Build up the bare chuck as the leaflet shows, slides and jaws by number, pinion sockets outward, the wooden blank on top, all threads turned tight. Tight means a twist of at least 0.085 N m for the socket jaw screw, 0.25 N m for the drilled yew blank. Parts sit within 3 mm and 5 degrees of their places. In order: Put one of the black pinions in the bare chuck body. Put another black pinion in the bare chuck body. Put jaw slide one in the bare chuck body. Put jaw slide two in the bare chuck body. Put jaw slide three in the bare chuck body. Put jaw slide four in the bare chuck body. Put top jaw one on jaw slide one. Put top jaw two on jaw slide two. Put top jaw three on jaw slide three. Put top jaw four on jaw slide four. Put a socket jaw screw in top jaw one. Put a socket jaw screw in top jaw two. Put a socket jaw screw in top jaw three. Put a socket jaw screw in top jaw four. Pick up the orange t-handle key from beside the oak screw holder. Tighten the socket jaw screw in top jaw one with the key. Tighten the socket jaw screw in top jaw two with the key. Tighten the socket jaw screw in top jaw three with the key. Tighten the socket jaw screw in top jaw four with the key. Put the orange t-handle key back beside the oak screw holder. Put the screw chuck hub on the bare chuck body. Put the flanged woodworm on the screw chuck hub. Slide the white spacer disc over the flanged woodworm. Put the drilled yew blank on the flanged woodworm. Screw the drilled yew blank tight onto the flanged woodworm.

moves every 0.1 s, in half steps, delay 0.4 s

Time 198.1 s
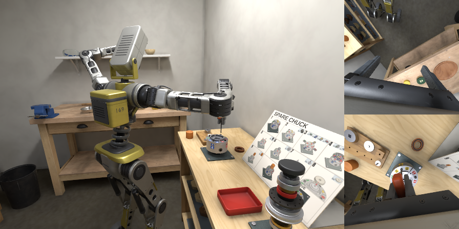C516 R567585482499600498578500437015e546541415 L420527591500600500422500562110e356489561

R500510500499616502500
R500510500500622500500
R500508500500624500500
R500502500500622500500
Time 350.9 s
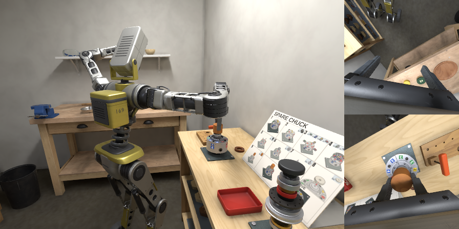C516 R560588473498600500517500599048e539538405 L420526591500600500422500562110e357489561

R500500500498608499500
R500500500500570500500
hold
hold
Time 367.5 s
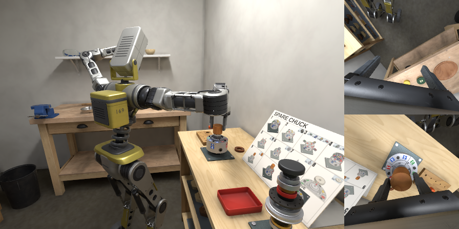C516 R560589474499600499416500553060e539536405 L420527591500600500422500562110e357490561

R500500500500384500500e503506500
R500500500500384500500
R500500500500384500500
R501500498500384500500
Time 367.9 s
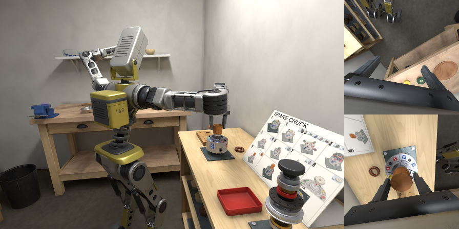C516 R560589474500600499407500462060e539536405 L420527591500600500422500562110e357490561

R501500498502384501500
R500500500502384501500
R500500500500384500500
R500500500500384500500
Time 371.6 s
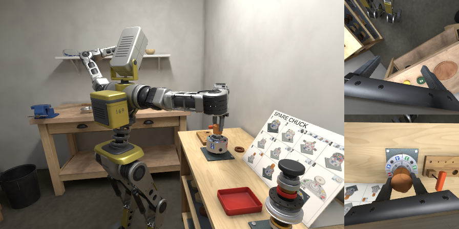C516 R560589473498600499475500597048e539536405 L420527591500600500422500562110e357490561

R502500501500616497500
R501500498500616500500
R501500498500608500500
R501500498500570500500
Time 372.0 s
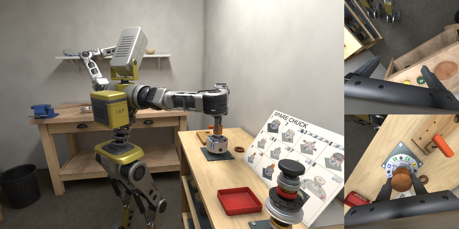C516 R560589473498600500556501583048e538536405 L420527591500600500422500562110e357490561

R500500500
hold
R500500500498500499500
hold
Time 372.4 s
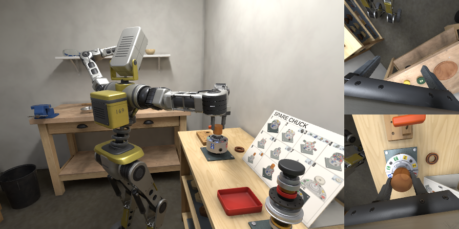C516 R560589473499600501599501515048e538536404 L420527591500600500422500562110e357490561

hold
R501500498500500500512
hold
R500500500
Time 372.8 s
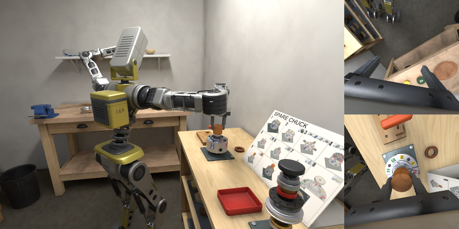C516 R560589473499600501600501503048e538536404 L420527591500600500422500562110e357490561

hold
R500500500500492500500
R500500500500454500500
R500500500500412500500
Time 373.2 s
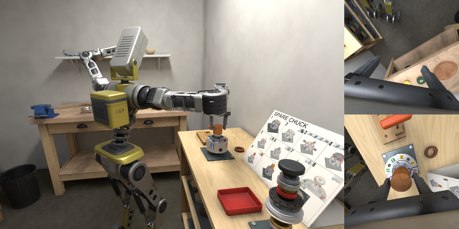C516 R560589473499600501600501503060e538536404 L420527591500600500422500562110e357490561

R500500500502390501500
R500500500502384501500
R500500500500384500500
R499500502500384500500
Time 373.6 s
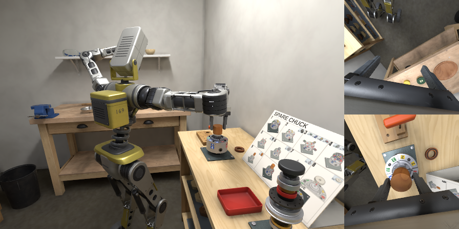C516 R560589473499600501599501517060e538536404 L420527591500600500422500562110e357490561

R499500502500384500500
R500500500502384501500
R500500500502384501500
R500500500500384500500
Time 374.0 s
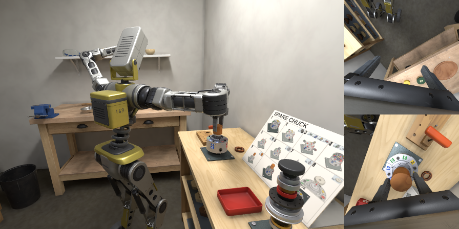C516 R560589473499600500555501583060e538536405 L420527591500600500422500562110e357490561

R500500500500384500500
R500500500500384500500
R500500500500384500500
R500500500500384500500
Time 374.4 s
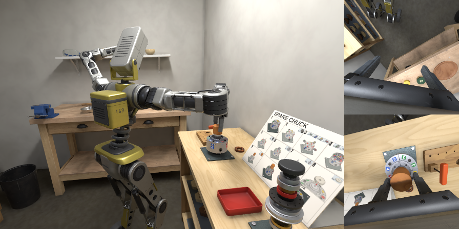C516 R560589473498600500474500597060e539536405 L420527591500600500422500562110e357490561

R500500500502384501500
R500500500502384501500e500504497
R500500500500384500500
R500500500501384498500
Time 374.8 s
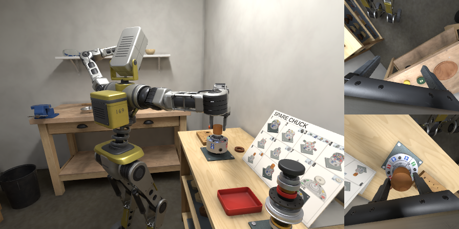C516 R560589473499600499411500545060e539536405 L420527591500600500422500562110e357490561

R500500500500384500500
R500500500500384500500
R500500500500384500500
R501500498500384500500
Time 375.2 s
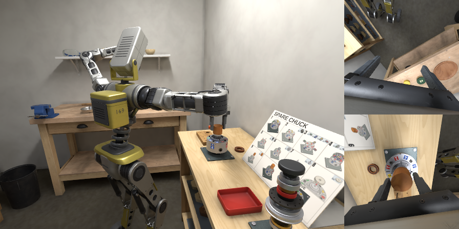C516 R560589473500600499407499463060e539537405 L420527591500600500422500562110e357490561

R500500500500384500500
R500500500502384501500
R500500500502384501500
R501500498500392500500
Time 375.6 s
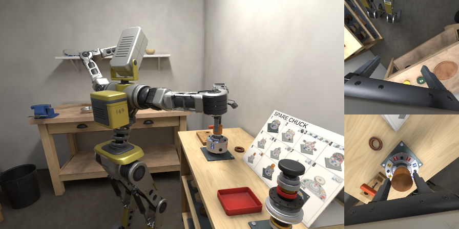C516 R560589474501600499467500406060e538536405 L420527591500600500422500562110e357490561

R500500500500430500500e503506500
hold
hold
R500502500500500500500
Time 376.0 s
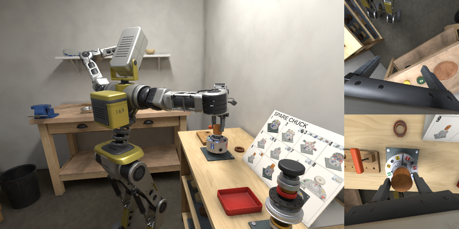C516 R560589473500600500548500412060e538536404 L420527591500600500422500562110e357490561

R500500500
hold
R500500500500500500460
R500500500500500500460
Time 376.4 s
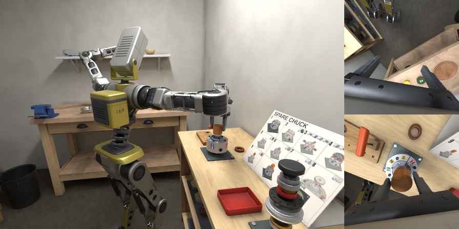C516 R560589473500600501573500432060e538536404 L420527591500600500422500562110e357490561

R500500500500500500460
R500500500500500500490
R500500500500508500490
R500500500500548500490
R500500500500594500500
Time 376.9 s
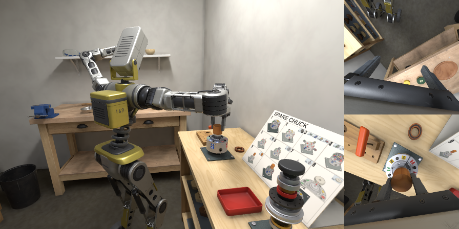C516 R560589473500600501573500432048e538536404 L420527591500600500422500562110e357490561

R500500500500616500500
R500500500498620499500
R500500500498620499500
R499500502500620500500
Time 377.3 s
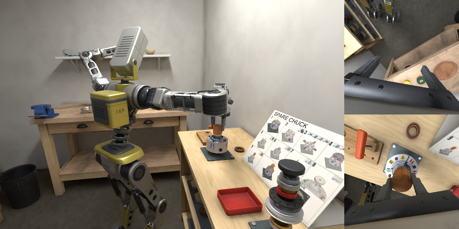C516 R560589473500600501563500422048e538536404 L420527591500600500422500562110e357490561

R499500502500620500500
R499500502500620500500
R499500502500620500500
R499500502500620500500
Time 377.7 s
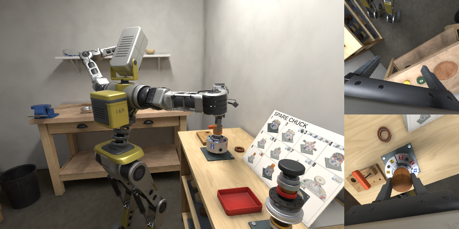C516 R560589473501600500482500402048e538536405 L420527591500600500422500562110e357490561

R500500503502620501500
R500500503502620501500
R500500503500620500500
R500500503500620500500
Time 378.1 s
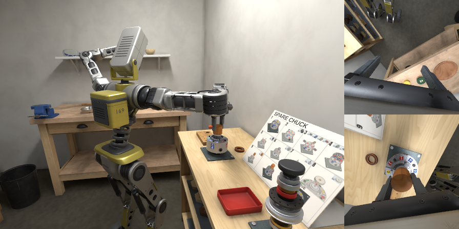C516 R560589473501600499413500450048e539536405 L420527591500600500422500562110e357490561

R500500503501620498500e500504497
R502500501501620498500
R502500501501620498500
R502500501501620498500
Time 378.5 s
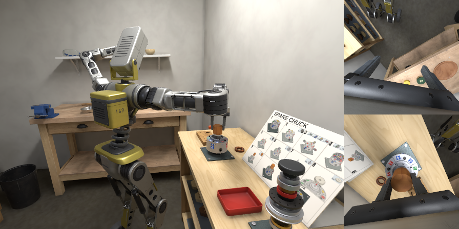C516 R560589473499600498410500544048e539536406 L420527591500600500422500562110e357490561

R502500501501620498500
R502500501501612498500
R502500501501572498500
hold
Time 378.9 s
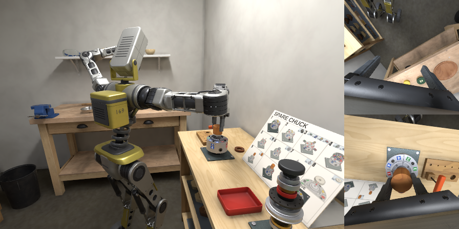C516 R560590473498600499466501594048e539537405 L420527591500600500422500562110e357490561

hold
R502500501500504500500
hold
hold
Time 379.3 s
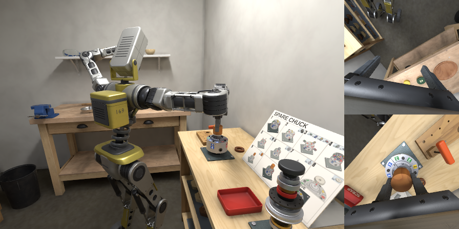C516 R560590473499600500538501593048e538536405 L420526591500600500422500562110e357490561

R503500500503466500500
R502500501503436500500
R502500501500448500500
hold
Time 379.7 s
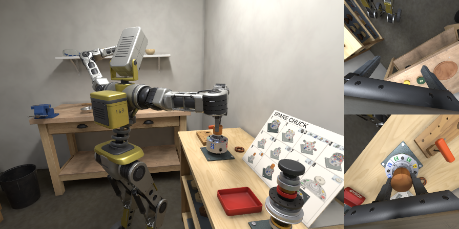C516 R560590473498600500538501592048e539536405 L420527591500600500422500562110e357490561

hold
hold
R502500501501500498512
hold
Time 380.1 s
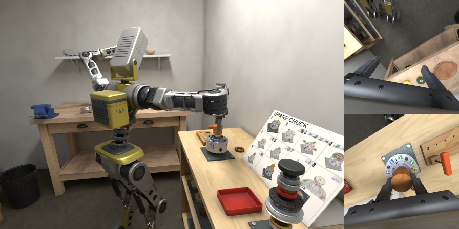C516 R560590473498600499508501600048e539536405 L420527591500600500422500562110e357490561

R500500500
hold
R498488499
R500468500
R498448499500496500500
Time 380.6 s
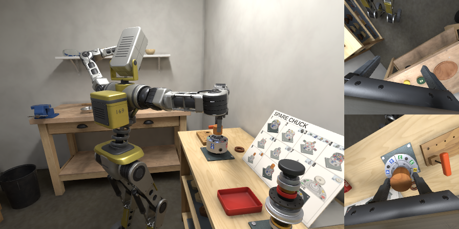C516 R560590474499600500508500600060e539536405 L420527591500600500422500562110e357490561

R497434495500488500500
R489436482500464500500
R476452466500430500500e478492473
R467468453500404500540
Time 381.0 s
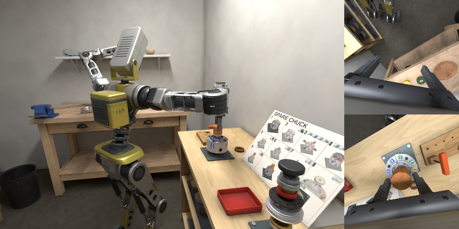C516 R560587474499600500508500600060e539536405 L420527591500600500422500562110e357490561

R462478449500394500540
R465484454500404500535
R475488465500424500500
R484494479500450500500
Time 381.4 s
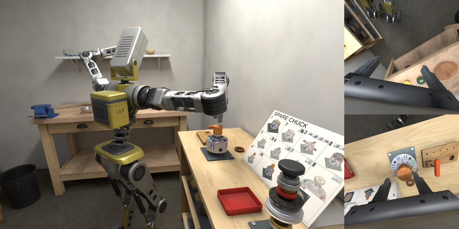C516 R557573469499600500472500596061e534534400 L420527591500600500422500562110e357490561

R492498491
R500500497500494500500
hold
R500500500
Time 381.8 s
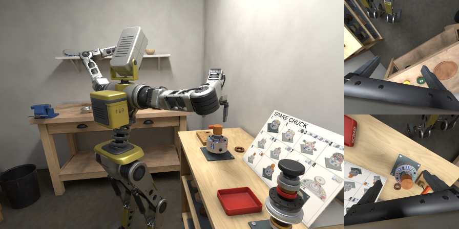C516 R551570460500600500424500565110e527531394 L420527591500600500422500562110e357490561

hold
hold
hold
hold
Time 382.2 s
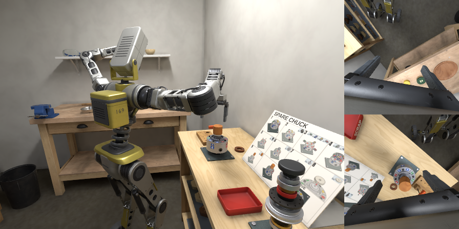C516 R550570459500600500417500556110e525531393 L420527591500600500422500562110e357490561

hold
hold
hold
hold
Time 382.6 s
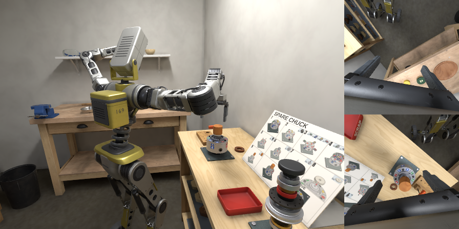C516 R550570459500600500417500556110e525531393 L420527591500600500422500562110e357490561

hold
hold
hold
hold
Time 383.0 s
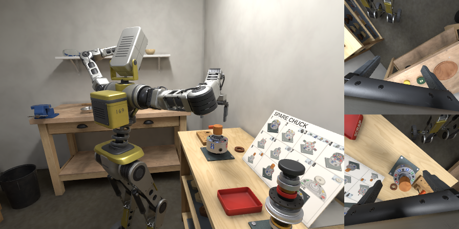C516 R550570459500600500417500556110e525531393 L420527591500600500422500562110e357490561

done
